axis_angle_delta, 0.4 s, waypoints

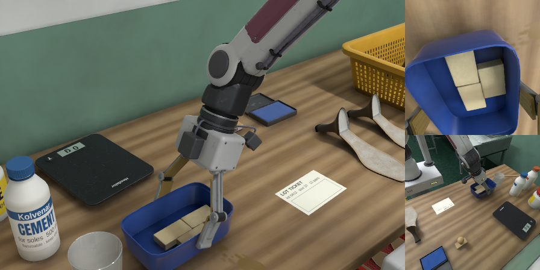R 410 396 50, -3 42 -91, -100 -6 0, 112. Camera -88 733 599, 67 -52 -53, -61 -80 1

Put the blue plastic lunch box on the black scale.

position: 0.6 0.1 3.0; rotation: 0.36 -0.23 0.91 0.5; gripper: 10.9
